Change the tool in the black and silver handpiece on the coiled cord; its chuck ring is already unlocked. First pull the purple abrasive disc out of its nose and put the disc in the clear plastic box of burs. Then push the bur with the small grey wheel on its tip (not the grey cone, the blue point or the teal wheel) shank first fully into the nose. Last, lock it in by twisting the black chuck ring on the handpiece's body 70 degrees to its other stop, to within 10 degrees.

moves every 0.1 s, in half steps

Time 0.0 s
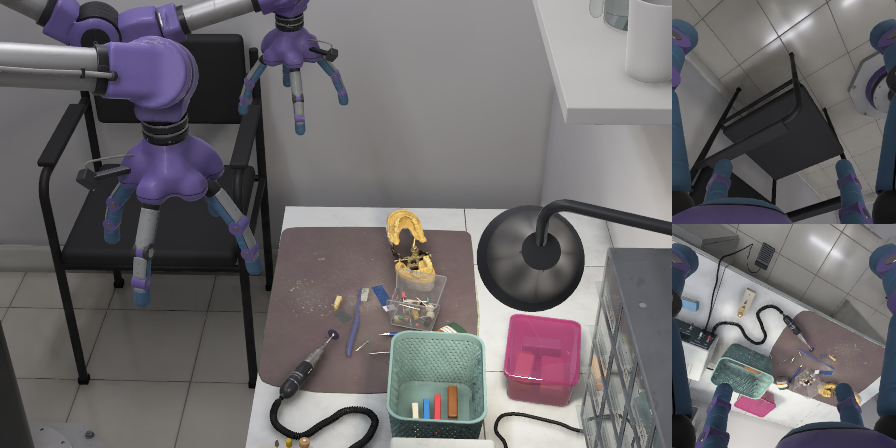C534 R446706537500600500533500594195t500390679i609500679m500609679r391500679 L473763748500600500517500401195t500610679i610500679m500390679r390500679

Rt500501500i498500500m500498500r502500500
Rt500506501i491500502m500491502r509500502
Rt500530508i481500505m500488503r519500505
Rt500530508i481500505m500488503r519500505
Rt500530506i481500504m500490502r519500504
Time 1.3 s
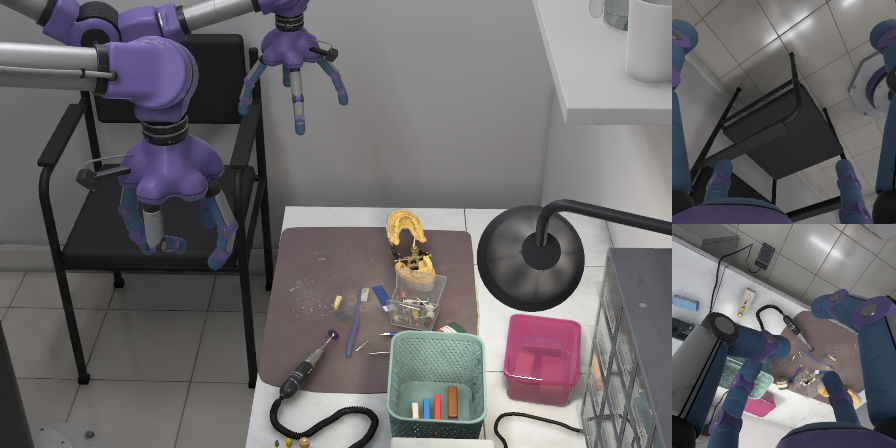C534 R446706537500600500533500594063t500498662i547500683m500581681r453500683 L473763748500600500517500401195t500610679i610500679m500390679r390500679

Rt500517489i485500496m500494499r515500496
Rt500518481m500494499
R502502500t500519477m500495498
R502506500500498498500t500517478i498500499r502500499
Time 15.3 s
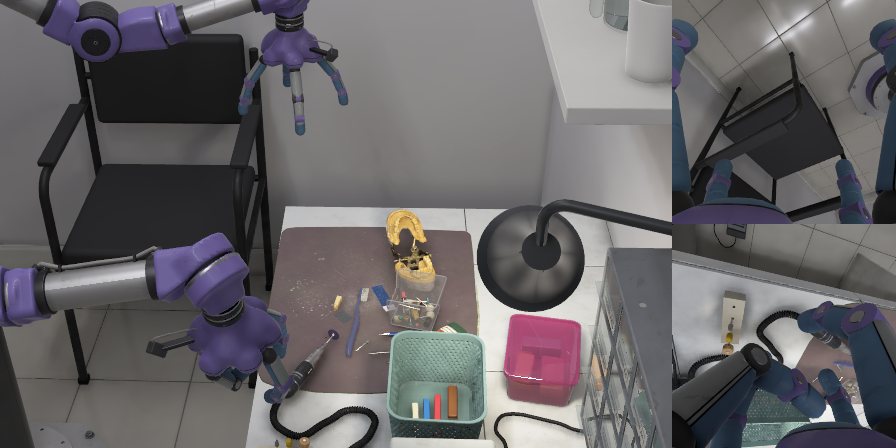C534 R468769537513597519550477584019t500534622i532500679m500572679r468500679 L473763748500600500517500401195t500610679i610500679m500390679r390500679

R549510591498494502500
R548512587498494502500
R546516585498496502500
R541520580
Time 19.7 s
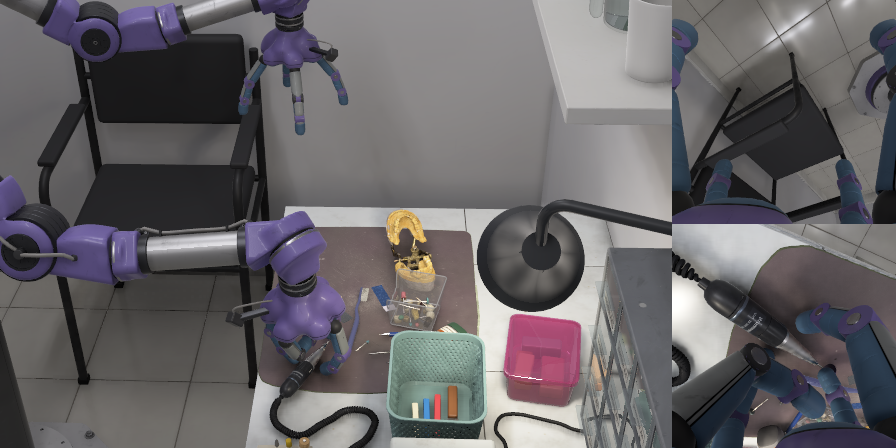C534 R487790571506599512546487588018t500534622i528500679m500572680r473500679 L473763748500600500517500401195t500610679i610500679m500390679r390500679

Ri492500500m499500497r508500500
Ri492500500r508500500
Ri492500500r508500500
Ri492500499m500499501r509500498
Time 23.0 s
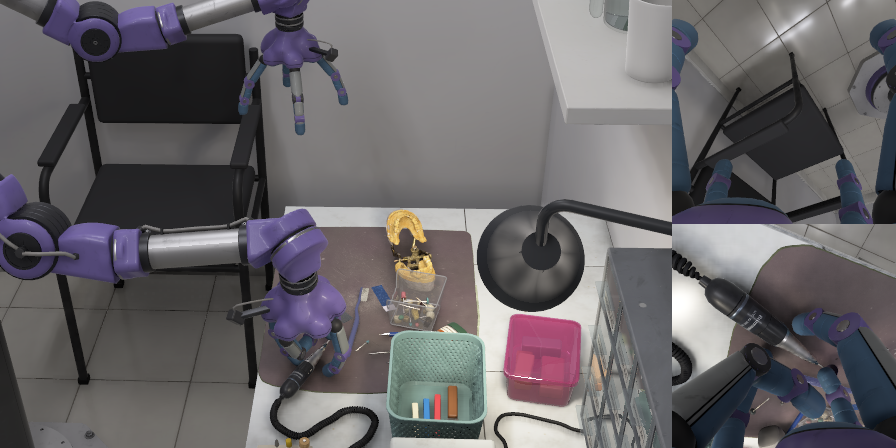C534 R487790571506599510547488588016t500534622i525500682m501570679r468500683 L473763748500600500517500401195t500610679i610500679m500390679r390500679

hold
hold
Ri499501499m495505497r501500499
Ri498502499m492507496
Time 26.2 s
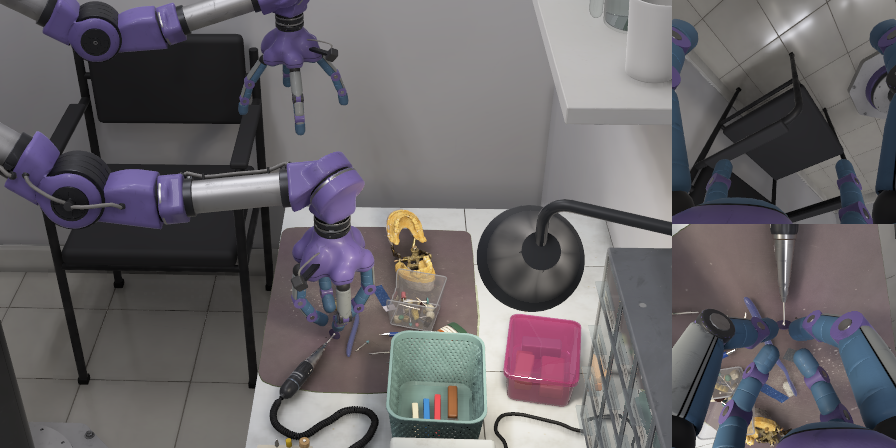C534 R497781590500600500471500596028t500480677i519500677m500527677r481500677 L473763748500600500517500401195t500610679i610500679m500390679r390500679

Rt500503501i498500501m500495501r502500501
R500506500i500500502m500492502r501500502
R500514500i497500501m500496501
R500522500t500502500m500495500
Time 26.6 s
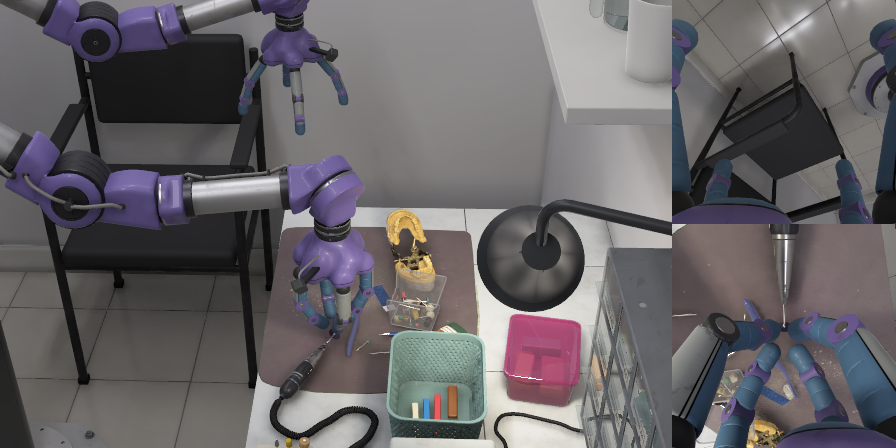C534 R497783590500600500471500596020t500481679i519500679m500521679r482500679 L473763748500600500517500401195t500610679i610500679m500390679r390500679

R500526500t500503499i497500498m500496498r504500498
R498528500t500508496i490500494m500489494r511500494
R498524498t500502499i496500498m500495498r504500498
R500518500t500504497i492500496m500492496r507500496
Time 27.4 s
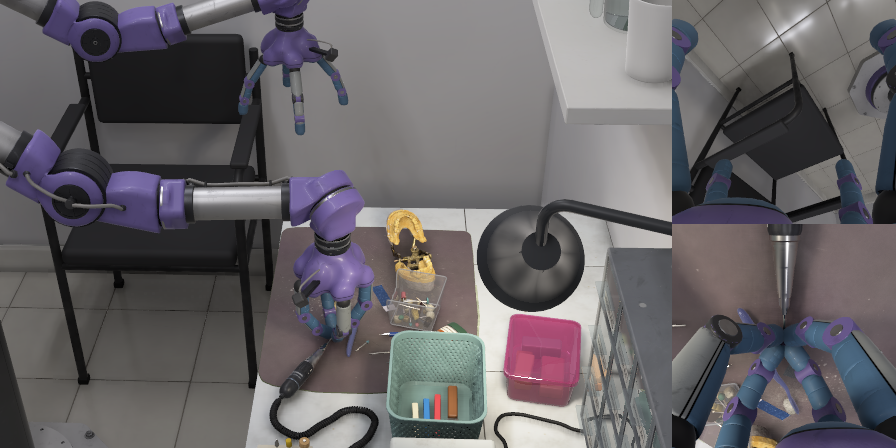C534 R497790590500600500471500596006t500487676i512499675m500512675r489500676 L473763748500600500517500401195t500610679i610500679m500390679r390500679

Rt500505498i492501496m500492496r508500496
Ri491501495m500491495r509499495
Rt500503498i494501497m500494497r506499497
Rt500500499i498502499m500498499r503499498
Rt500499500i500502500m499500500r501499499
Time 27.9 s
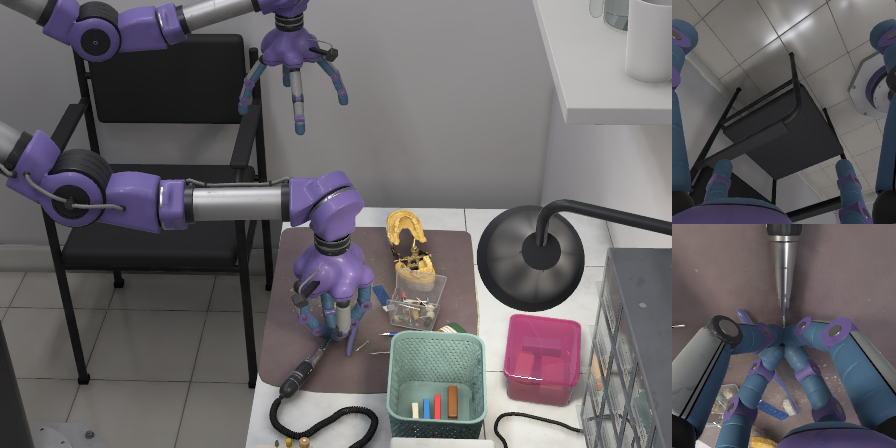C534 R497790590500600500471500596006t500487676i511499675m500512675r489500676 L473763748500600500517500401195t500610679i610500679m500390679r390500679

R500504500t500499501i501502501m500501500r500499500
R500504502t500501500i499503500m500499499r502499499
R503504506t500503499i497503499m500496498r505499498
R503504508t500502499i497502498r504499498
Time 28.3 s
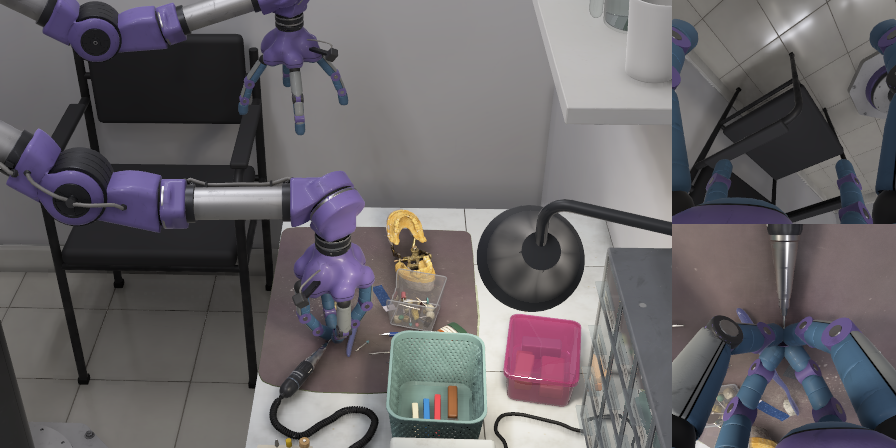C534 R497790591500600500471500596007t500487677i512499676m500513676r488500676 L473763748500600500517500401195t500610679i610500679m500390679r390500679

R505502509t500501499m500498499r503499498
R505502509i499502499m500499500r501499499
R505502511t500499500m500501500
R505502511t500501500i498502499m500499499r502499499
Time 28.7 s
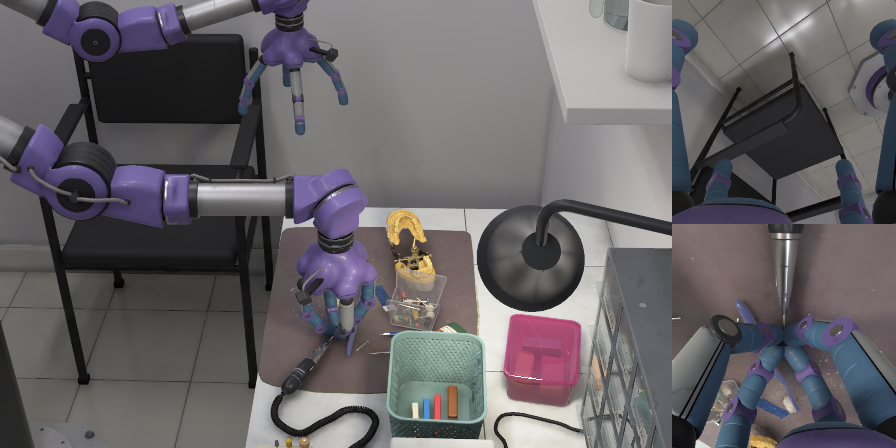C534 R498791593500600500471500596008t500486677i512499676m500514676r488500676 L473763748500600500517500401195t500610679i610500679m500390679r390500679

R503502510t500502499i496502498m500496498r504499498
R503500508t500504498i494502497m500494497r506499497
R503500506
R503500506m500496498
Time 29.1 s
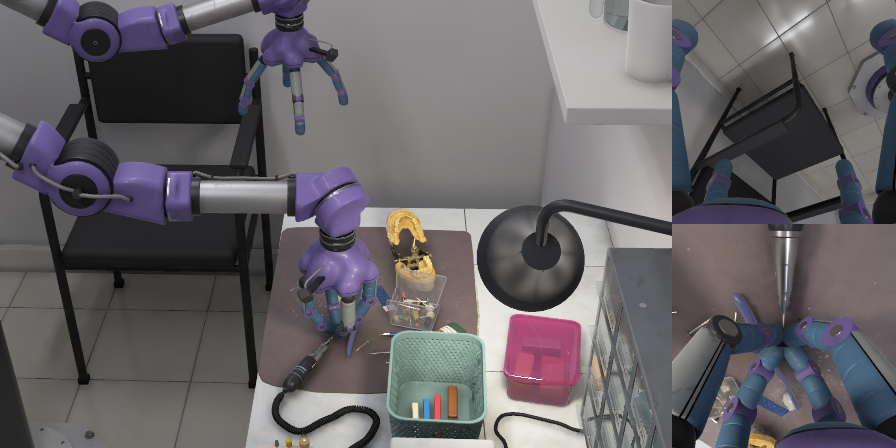C534 R499791594500600500471500596007t500486677i512499676m500513675r489500676 L473763748500600500517500401195t500610679i610500679m500390679r390500679

Ri495502498r504499498
Rt500502499i496502498m500497499
hold
Ri497502498m500498499r503499498
Ri495502497m500496498r505500498
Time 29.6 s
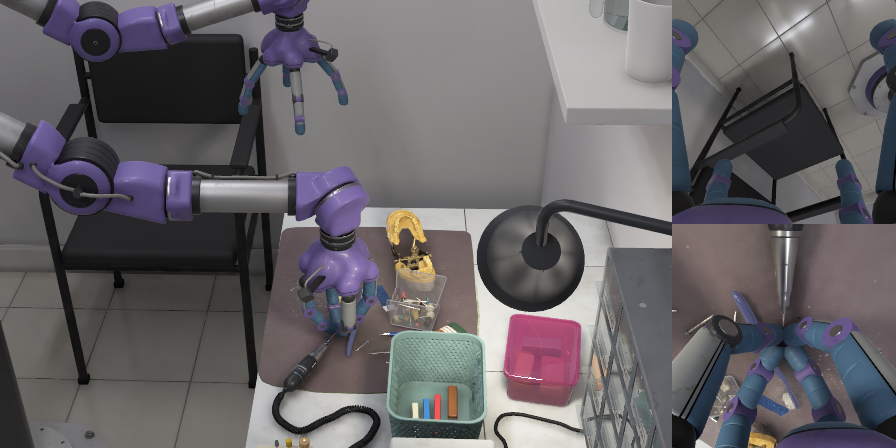C534 R499791594500600500471500596007t500486677i512499676m500513676r488500676 L473763748500600500517500401195t500610679i610500679m500390679r390500679

Rt500507496i489502493m500491494r510500494
Ri488502493m500490494r511499494
Rt500507496r511499493
Rt500503498i494502497m500496498r505499497
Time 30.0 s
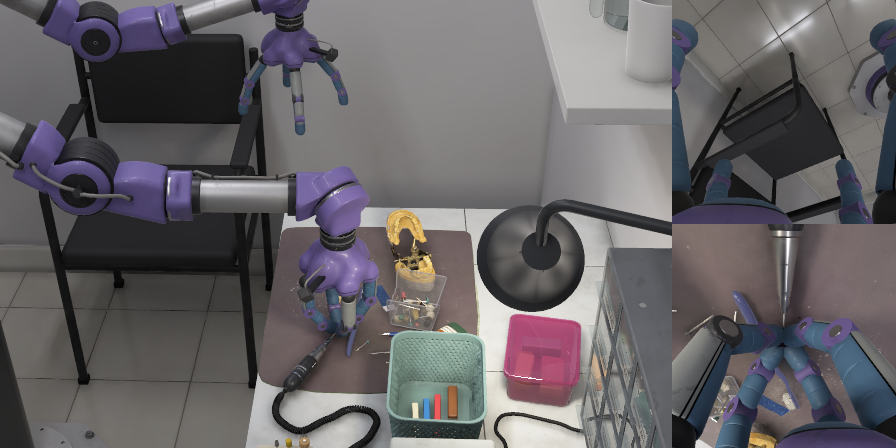C534 R499791594500600500471500596005t500487676i511499675m500512675r489500676 L473763748500600500517500401195t500610679i610500679m500390679r390500679

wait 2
Rm500495497
hold
R500498500
hold
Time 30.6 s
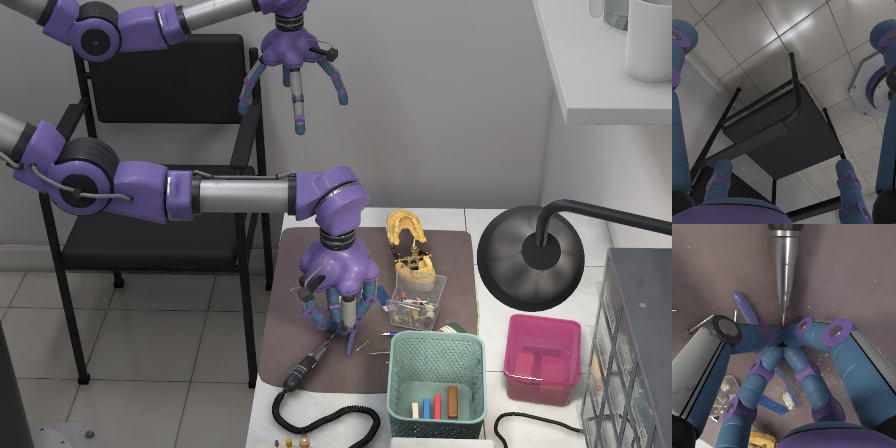C534 R499790594500600500471500596006t500487676i511499676m500512675r489500676 L473763748500600500517500401195t500610679i610500679m500390679r390500679

R500498500
R500498502
R502498504
R503498506
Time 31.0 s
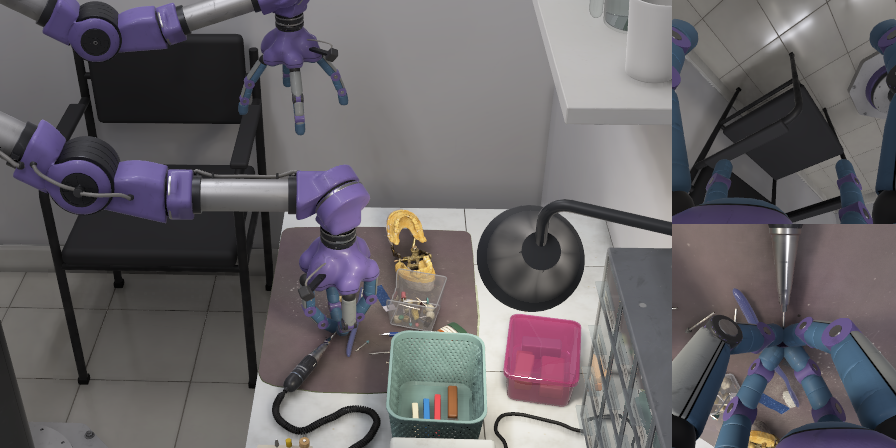C534 R499790595500600500471500596006t500487676i511499676m500512675r489500676 L473763748500600500517500401195t500610679i610500679m500390679r390500679

R503500506
R503500506
R505500506
R505500507
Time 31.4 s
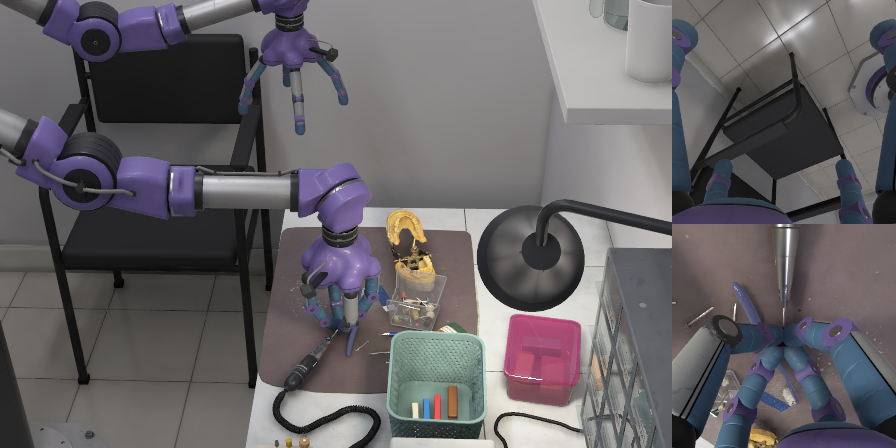C534 R500790596500600500471500596006t500487676i511500676m500512675r489500676 L473763748500600500517500401195t500610679i610500679m500390679r390500679

R503500508
R503500506r506499496
R502500504
R502500504
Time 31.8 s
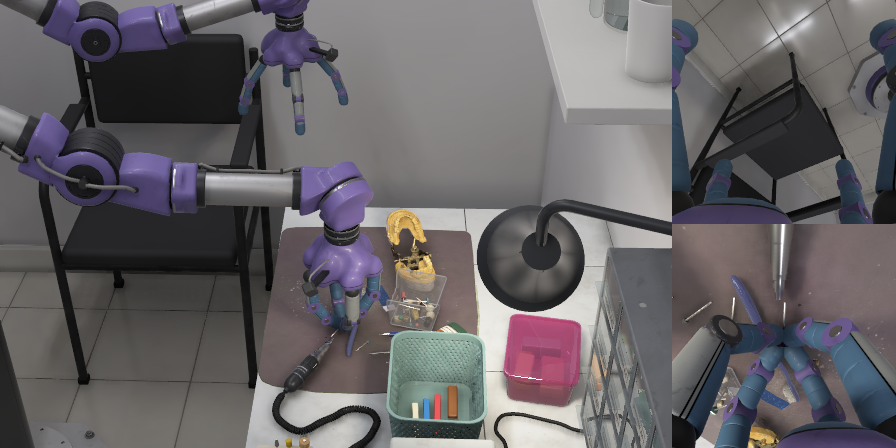C534 R501790597500600500471500596006t500487676i511500676m500512675r489500675 L473763748500600500517500401195t500610679i610500679m500390679r390500679

R502500504
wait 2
Ri493502496
hold
Rr506500497
R500498502
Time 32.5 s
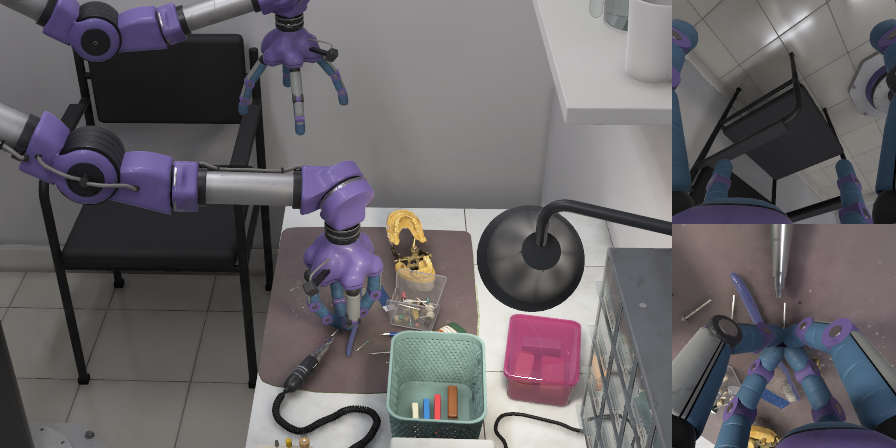C534 R501790598500600500471500596006t500487676i511500676m500512675r488500676 L473763748500600500517500401195t500610679i610500679m500390679r390500679

R502494502
R504484504500498498500
R509466505502498496500
R517454506503498492500
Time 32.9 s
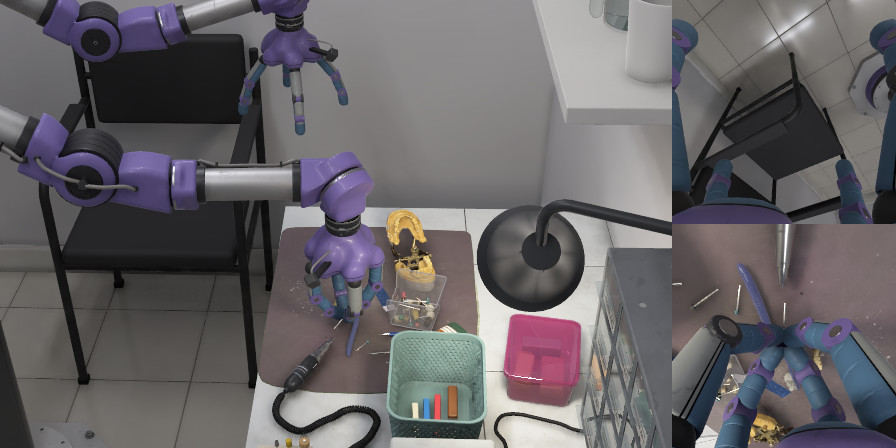C534 R503785599502600501470500595006t500487676i511500676m500512675r488500676 L473763748500600500517500401195t500610679i610500679m500390679r390500679

R531448510506496485500
R544450515510496479500
R557460522511494473500
R565472525512492468500t500504498i492501495m501494497r508499496
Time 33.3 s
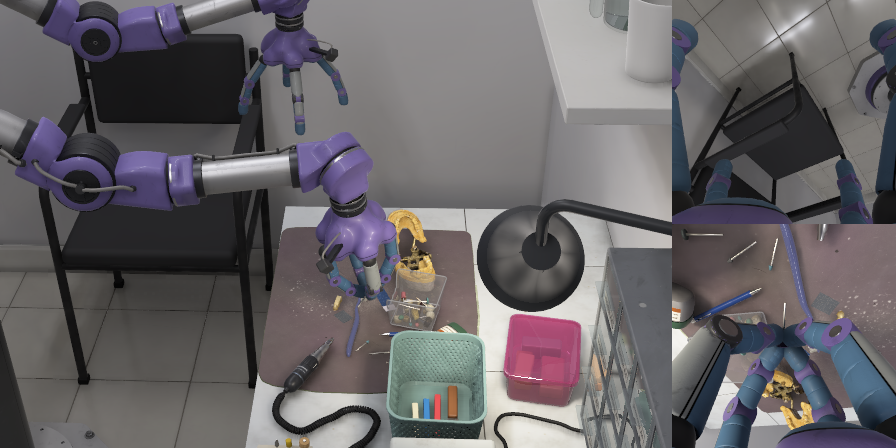C534 R513775603519598508466499594006t500487676i511500676m500512675r488500676 L473763748500600500517500401195t500610679i610500679m500390679r390500679

R570478528514492466500t500505497i490501494m501492495r509499494
R569482524514492466500t500506497i489501493m501490495r511499494
R557494520511494473500
R542506511508496481500m501491495
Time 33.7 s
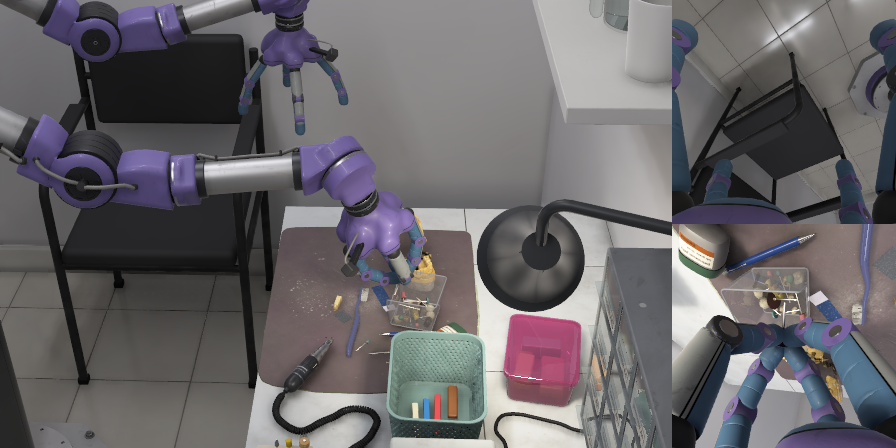C534 R527772608537591518461498592005t500487676i511499675m500512675r489500676 L473763748500600500517500401195t500610679i610500679m500390679r390500679

R525518505505498487500i489502493
R514526500503500494500r511500493
R508532499
R506528499t500505497i491502494m501493496r509500495
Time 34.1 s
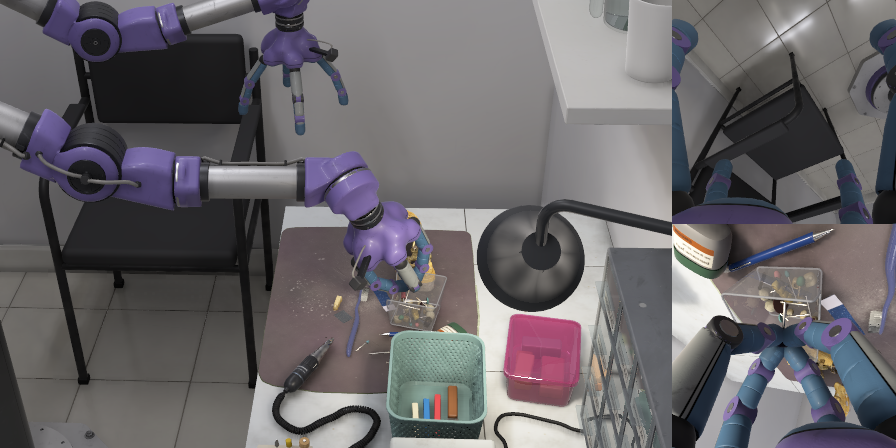C534 R530778608541589520461497592005t500487676i511499675m500512675r489500676 L473763748500600500517500401195t500610679i610500679m500390679r390500679

R504520500i490502494
R502512500t500503498i494502496m501496497r505500496
R502504500
R500502500
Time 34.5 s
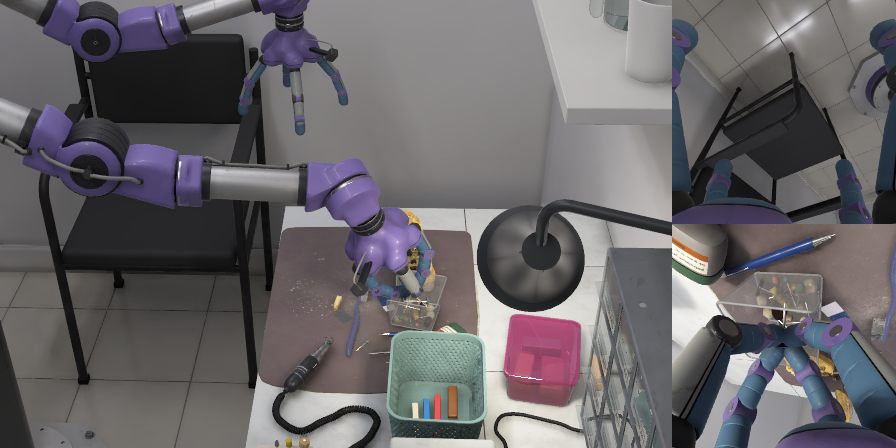C534 R531780608541589520461498592006t500487676i511500675m500513675r489500675 L473763748500600500517500401195t500610679i610500679m500390679r390500679

Rr506499497
hold
Rt500502499i496501497m501497498r504499498
Rt500501500i499500500m500499500r501500500
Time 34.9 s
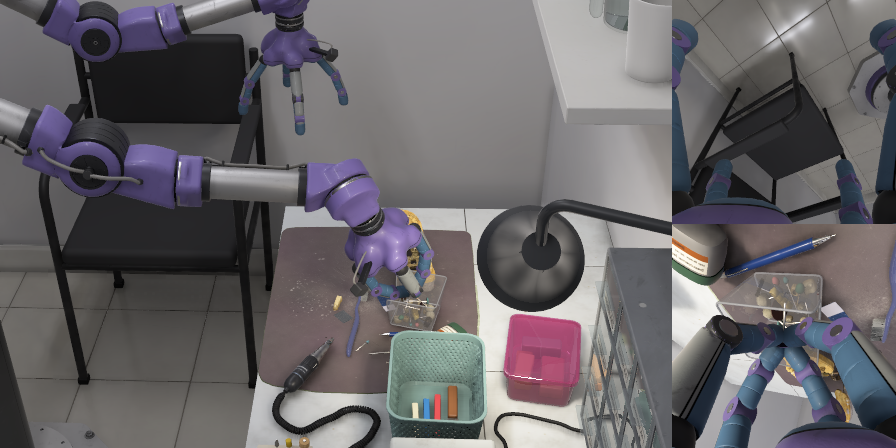C534 R531780608541589520461498592006t500487676i511500675m500513675r488500676 L473763748500600500517500401195t500610679i610500679m500390679r390500679

Rt500498500i501500500m500501500r498500500
Ri502500500m500502500
hold
hold
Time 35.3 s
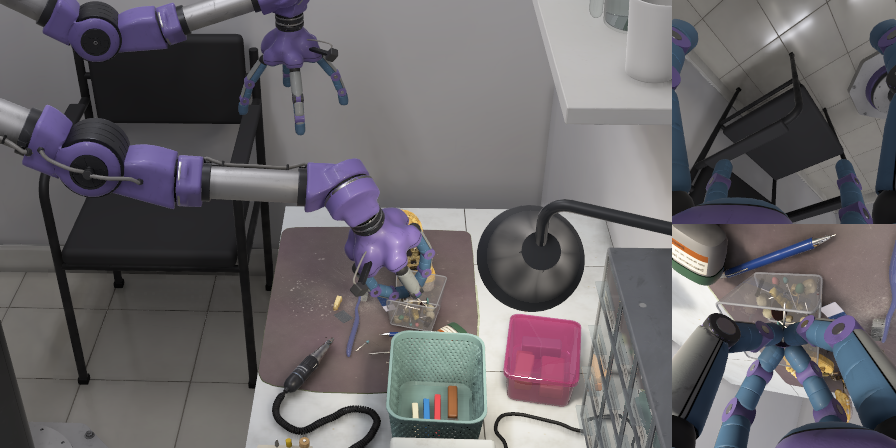C534 R531780608541589520461498592010t500485676i513499675m500515675r487500676 L473763748500600500517500401195t500610679i610500679m500390679r390500679

hold
Rm500499500
hold
hold
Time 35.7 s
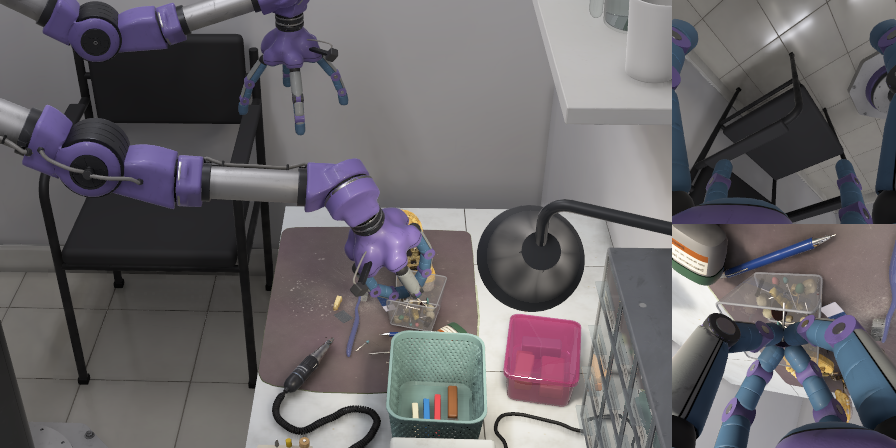C534 R531780608541589520461498592010t500485676i514499675m500514676r486500676 L473763748500600500517500401195t500610679i610500679m500390679r390500679

hold
Rt500492501i508500501m500507501r492500501
Rt500491502i510501502m500509502r490500502
Rt500492502i510501503m500510503r490500503
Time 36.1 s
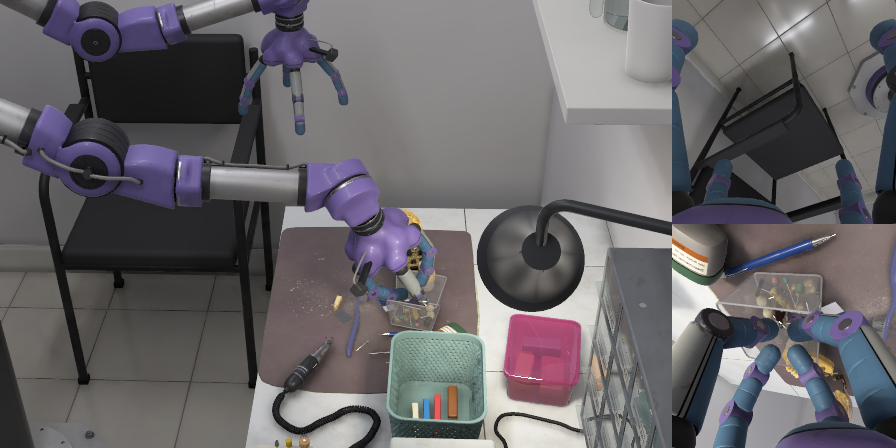C534 R531780608541589520461498592024t500477678i521500677m500521677r479500677 L473763748500600500517500401195t500610679i610500679m500390679r390500679

Rt500496501r494500502
Rt500497501i504500502r496500502
Rm500502501r498500501
hold
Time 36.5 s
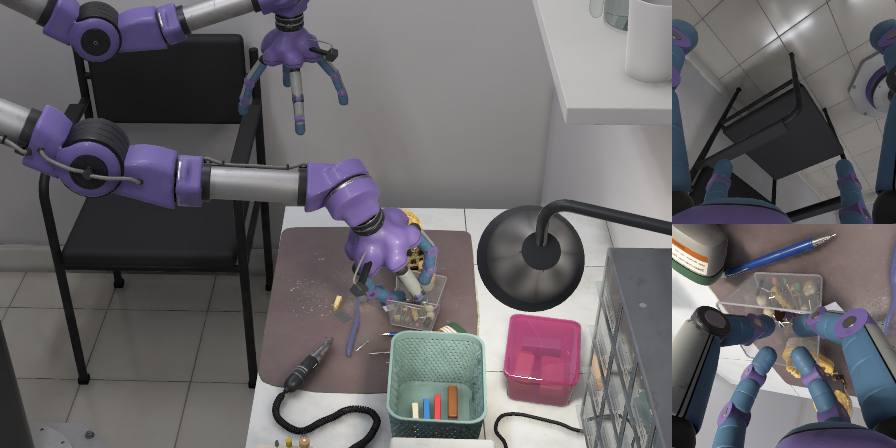C534 R531780608541589520461498592031t500474679i526500679m500525678r475500679 L473763748500600500517500401195t500610679i610500679m500390679r390500679

hold
Rm501502500
Rr499500500
hold
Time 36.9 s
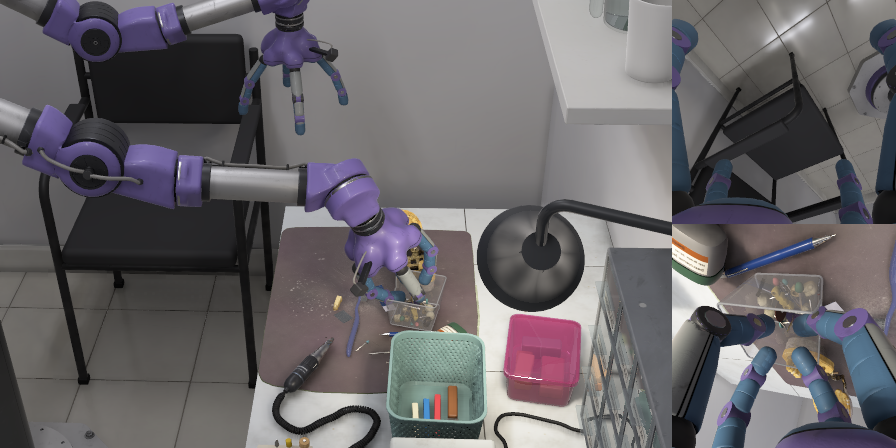C534 R531780608541589520461498592033t500474679i526500679m500526678r474500679 L473763748500600500517500401195t500610679i610500679m500390679r390500679

Rm500502501
hold
hold
hold
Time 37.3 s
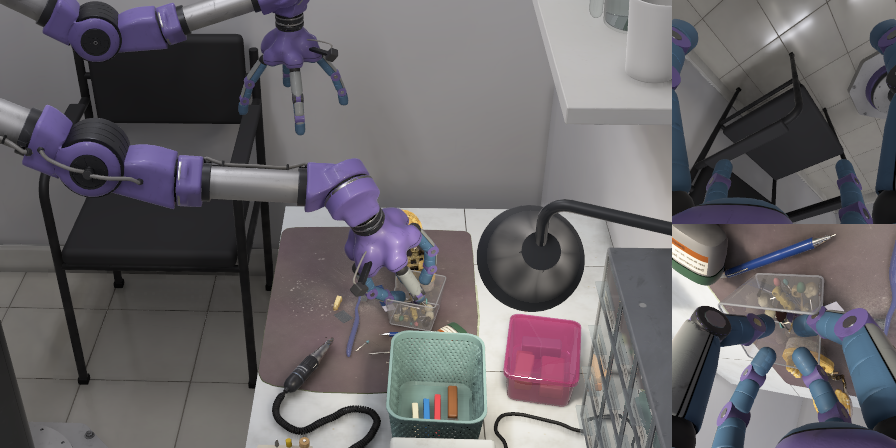C534 R531780608541589520461498592033t500474679i526500679m500527679r474500679 L473763748500600500517500401195t500610679i610500679m500390679r390500679

hold
hold
hold
hold
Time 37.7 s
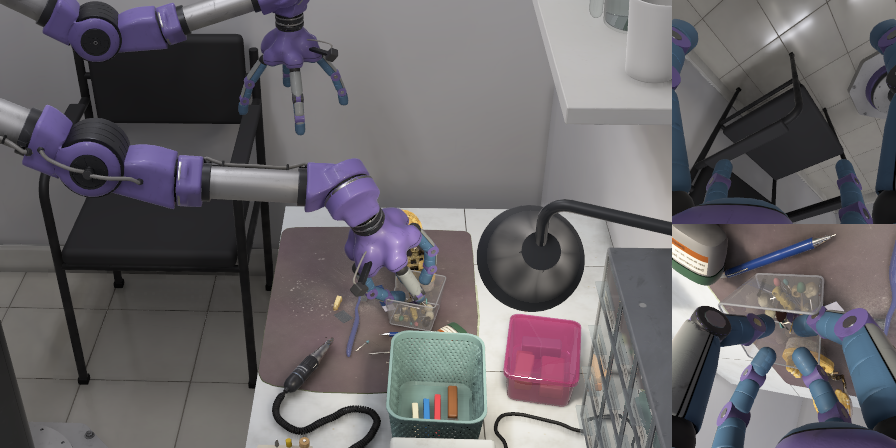C534 R531780608541589520461498592034t500474679i526500679m500527679r474500679 L473763748500600500517500401195t500610679i610500679m500390679r390500679

Rm501500500
hold
hold
hold
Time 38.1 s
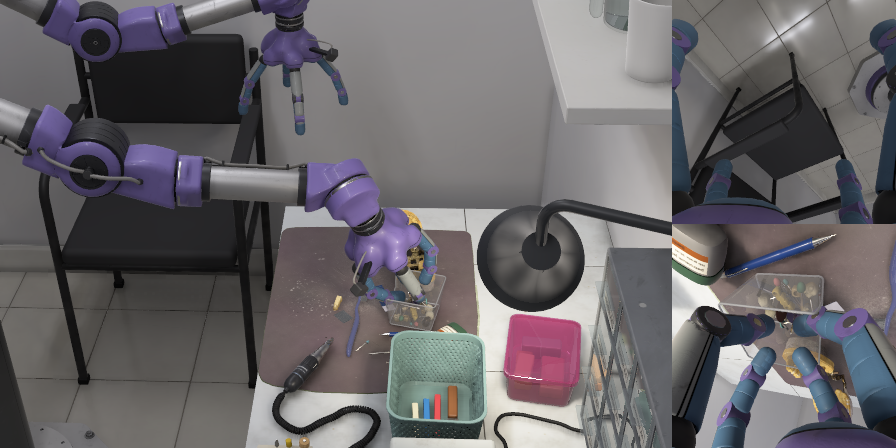C534 R531780608541589520461498592033t500474679i526500679m500527679r474500679 L473763748500600500517500401195t500610679i610500679m500390679r390500679

hold
hold
hold
hold
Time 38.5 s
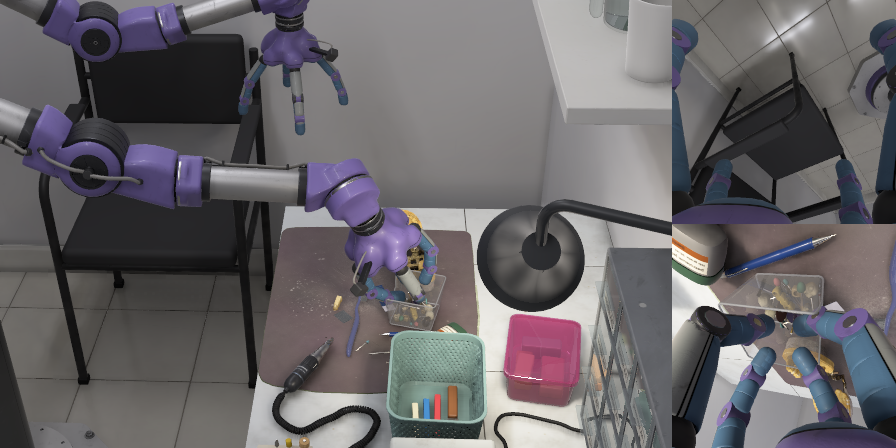C534 R531780608541589520461498592033t500474679i526500679m500527679r474500679 L473763748500600500517500401195t500610679i610500679m500390679r390500679

hold
Rm500499500
hold
hold
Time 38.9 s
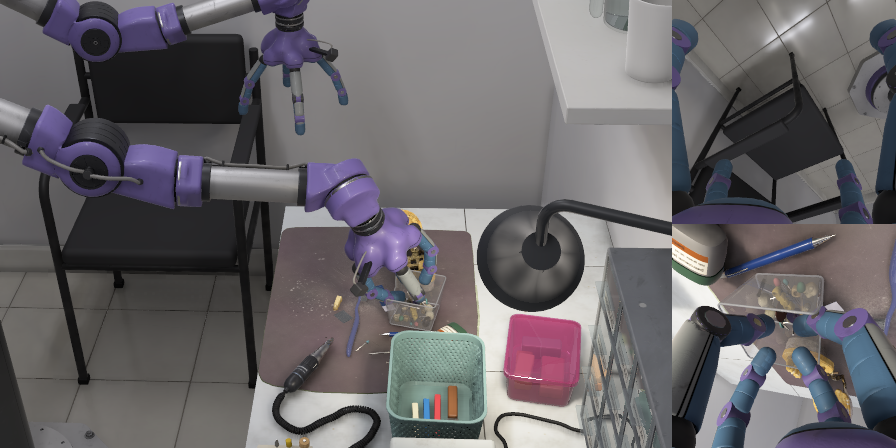C534 R531780608541589520461498592033t500474679i526500679m500526679r474500679 L473763748500600500517500401195t500610679i610500679m500390679r390500679

hold
hold
hold
hold
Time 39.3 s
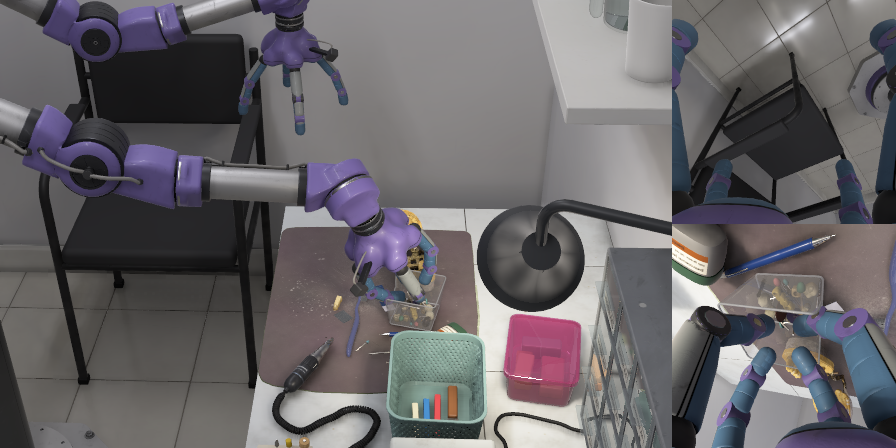C534 R531780608541589520461498592033t500474679i526500679m500526679r474500679 L473763748500600500517500401195t500610679i610500679m500390679r390500679

hold
hold
hold
hold
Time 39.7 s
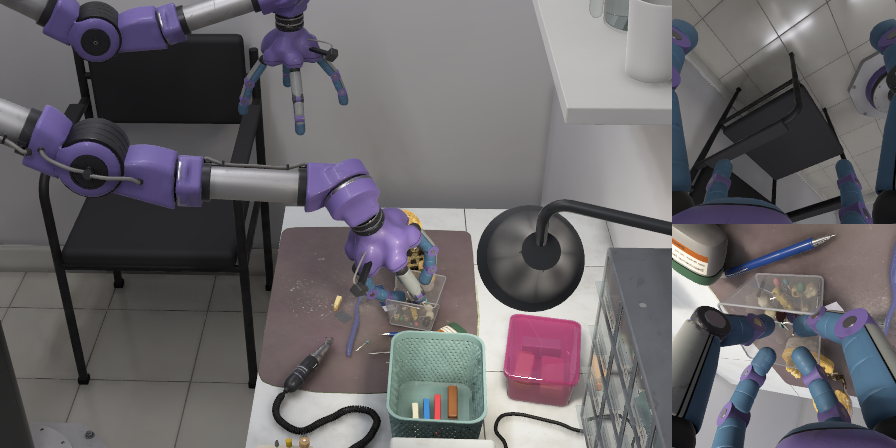C534 R531780608541589520461498592032t500474679i526500679m500526679r474500679 L473763748500600500517500401195t500610679i610500679m500390679r390500679

hold
hold
hold
Rt500502500i499500500m500499500r501500500
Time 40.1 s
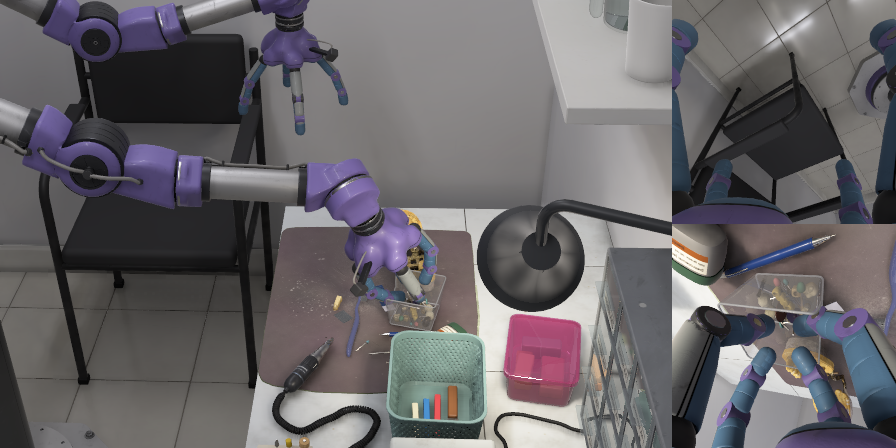C534 R531780608541589520461498592032t500474679i526500679m500526679r474500679 L473763748500600500517500401195t500610679i610500679m500390679r390500679

Rt500507500i491500499m500494500r504500500
Rt500506500i483500491
Ri483500491
Ri484500490
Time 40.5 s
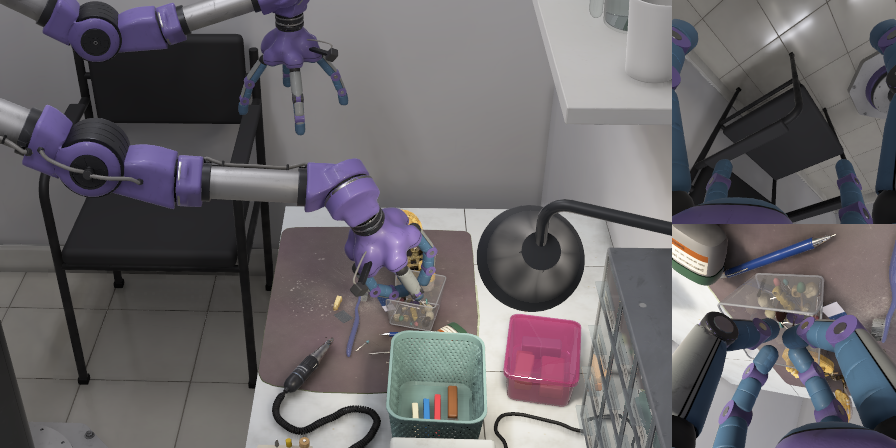C534 R531780608541589520461498592021t500480679i509500671m500520679r477500679 L473763748500600500517500401195t500610679i610500679m500390679r390500679

Ri485500489
Ri486500489
Ri486500488
Ri487500487
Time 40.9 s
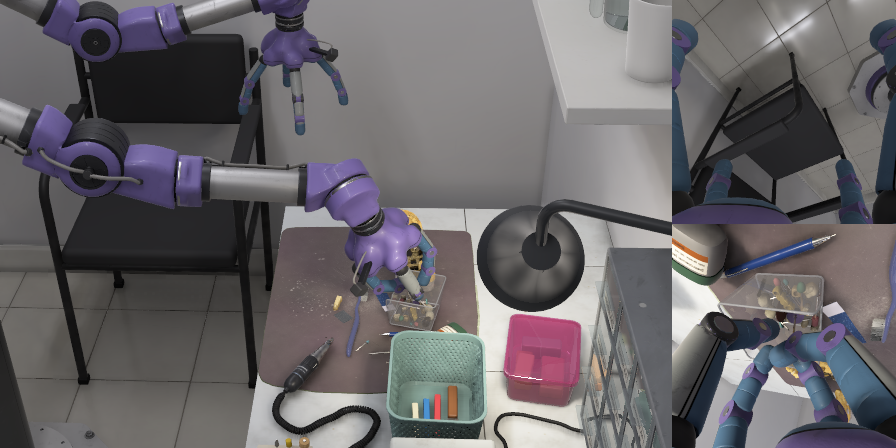C534 R531780608541589520461498592020t500480679i492500658m500520679r478500679 L473763748500600500517500401195t500610679i610500679m500390679r390500679

Ri488500487
Ri489500486
Ri490500486
Ri490500485
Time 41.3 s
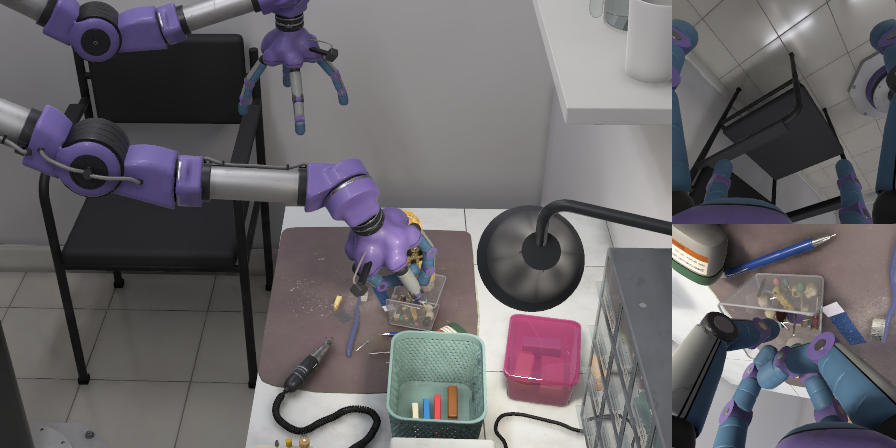C534 R531780608541589520461498592020t500480679i478500641m500520679r478500679 L473763748500600500517500401195t500610679i610500679m500390679r390500679

Ri493500487
R500498500i496500490
R498488500i498500492
R494476501i499500493
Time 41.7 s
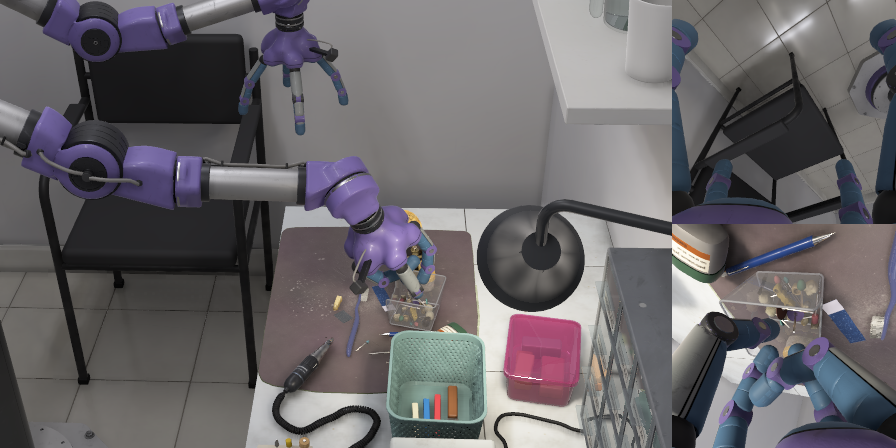C534 R530778608541589520461498592020t500480679i473500628m500520679r478500679 L473763748500600500517500401195t500610679i610500679m500390679r390500679

R490462501500502500500i500500494
R485460496500506500500i500500494
R484468486500514498500i501500494
R487484471500522496500i501500494
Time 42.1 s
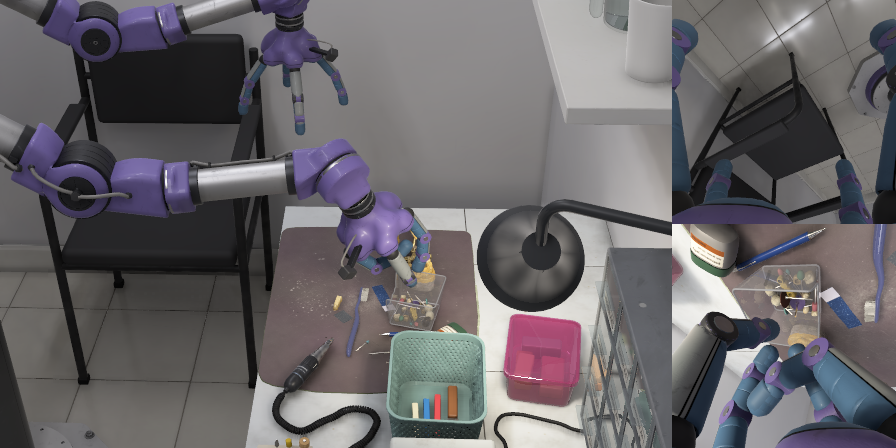C534 R527771606543589516468499595020t500480679i473500619m500520679r478500679 L473763748500600500517500401195t500610679i610500679m500390679r390500679

R489500461500530496500i501500494
R491510455499536494500i501500495
R489512453497538494500
R488512451497538494500
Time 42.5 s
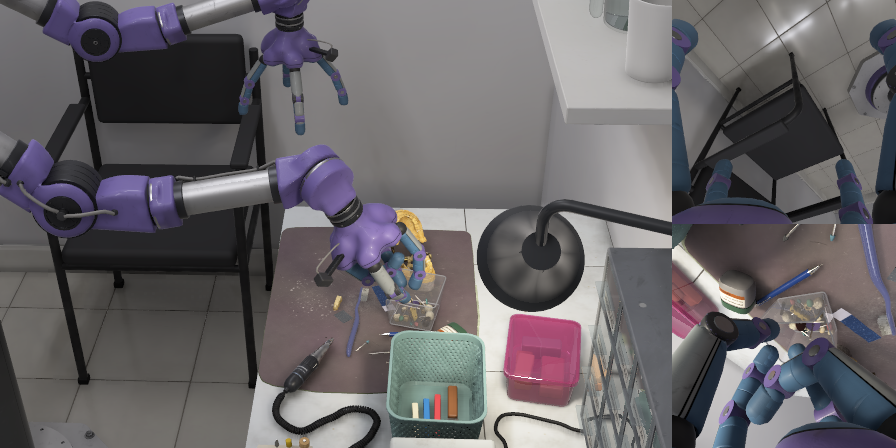C534 R525772596549587503493500600020t500480679i474500614m500520679r478500679 L473763748500600500517500401195t500610679i610500679m500390679r390500679

R490512451497538492500
R490514451499538492500
R495516452499536494500
R497520454497534494500
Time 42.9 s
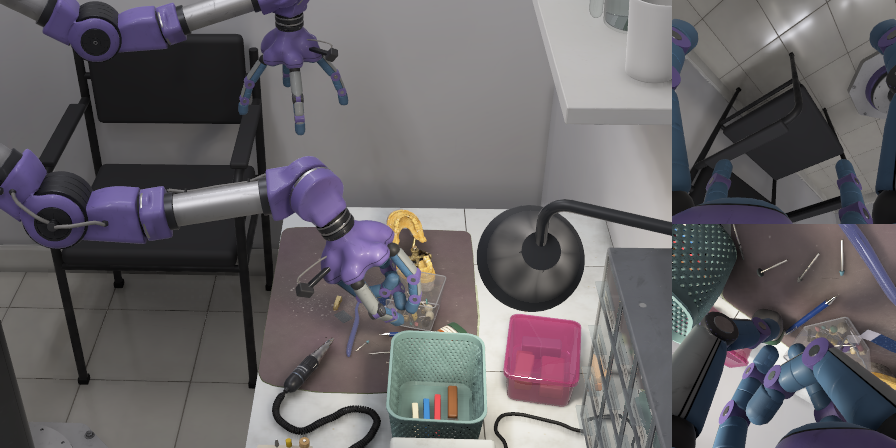C534 R524776585552584488521500598020t500480679i474500613m500520679r478500679 L473763748500600500517500401195t500610679i610500679m500390679r390500679

R501528458497532494500
R506534461498528496500
R510538463500524496500
R508534467500520496500
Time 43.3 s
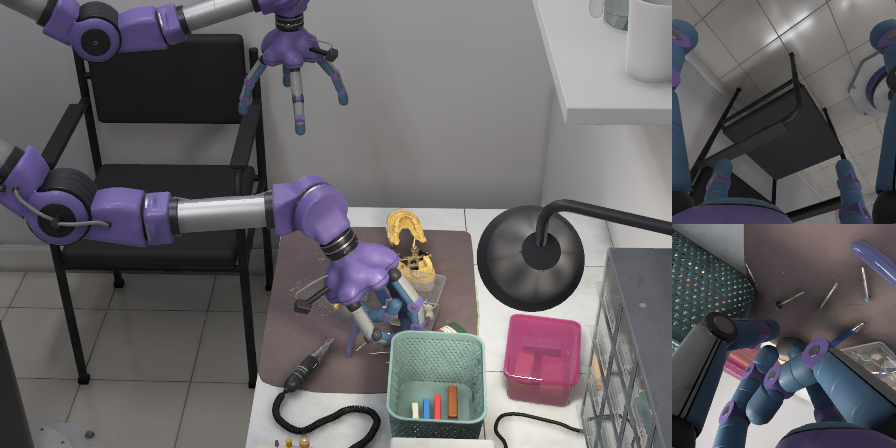C534 R525783576552583477540500592020t500480679i474500613m500520679r478500679 L473763748500600500517500401195t500610679i610500679m500390679r390500679

R505528475498516498500
R504516485498510498500
R501506494
hold
